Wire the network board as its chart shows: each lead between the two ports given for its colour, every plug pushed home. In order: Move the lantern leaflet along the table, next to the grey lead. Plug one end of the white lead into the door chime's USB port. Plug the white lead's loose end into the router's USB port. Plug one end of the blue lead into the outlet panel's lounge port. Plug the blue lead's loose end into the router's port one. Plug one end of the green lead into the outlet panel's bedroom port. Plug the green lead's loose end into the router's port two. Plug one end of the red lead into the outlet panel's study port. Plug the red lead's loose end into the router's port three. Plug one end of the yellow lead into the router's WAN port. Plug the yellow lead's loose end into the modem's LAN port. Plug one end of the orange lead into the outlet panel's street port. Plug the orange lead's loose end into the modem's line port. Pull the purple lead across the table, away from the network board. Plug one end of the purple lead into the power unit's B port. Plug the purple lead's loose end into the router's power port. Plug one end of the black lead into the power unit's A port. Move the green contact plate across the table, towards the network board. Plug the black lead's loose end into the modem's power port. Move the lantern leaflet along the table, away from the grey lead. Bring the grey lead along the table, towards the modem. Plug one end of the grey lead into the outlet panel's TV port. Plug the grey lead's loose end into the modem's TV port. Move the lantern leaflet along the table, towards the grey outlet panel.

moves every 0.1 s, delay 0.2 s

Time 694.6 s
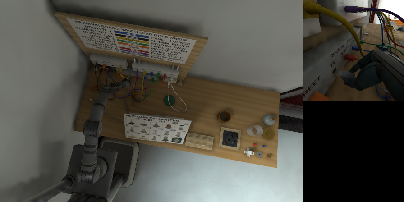C578 R462820358512573567598500481005t513527605i513550606m506538552e425744265

hold
R503499503
R504499506
R504499507
R503499505
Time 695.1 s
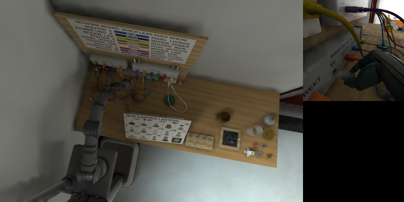C578 R462820359512573567598500481005t512527605i513550606m506538552e425744265

R502499504
R501499503
R501499504
hold
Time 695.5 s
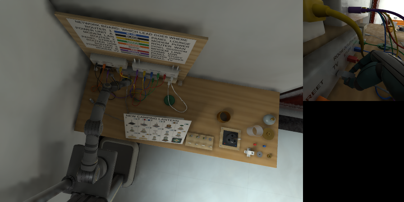C578 R463820360513573567598500481005t512527605i513550606m506538552e425746266

R501500503
R500500503
R500500503
Rt502513497i502487496
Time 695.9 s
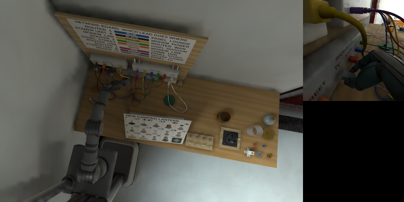C578 R463820361513573567598500481005t512527605i513550606m506538552e425747266

Rt503515496i503485495
Rt503517495i503483494
Rt503519493i503480492
Rt503520492i503478491
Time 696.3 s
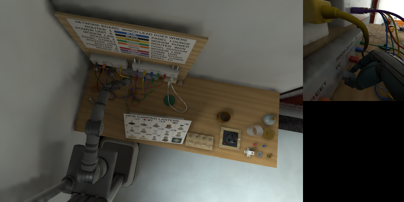C578 R463820362513573567598500481004t512528605i514551606m506538552e426748266

R499500502t504524490i502474488
R497499503
R497500503t504524490i502473487
R498500503t504518493i503479491
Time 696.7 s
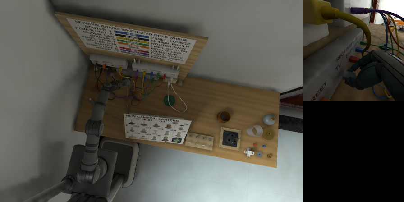C578 R463820362513573567598500481003t511529604i515551606m506538552e426748266

R498501505t504520492i504477490
R498501506t504523491i504475489
R498501507t505524490i504472487
Ri504472487
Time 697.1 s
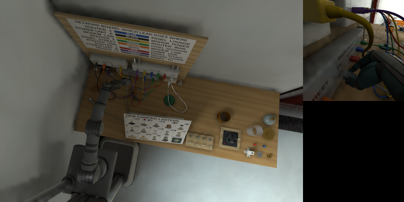C578 R463820362513573567598500481003t510529604i515551606m506538552e425748266

hold
hold
R500501502m500500501
R501501500t504517493i503479491m500500502
R501501497500500500500t503504498i501493497m500499503
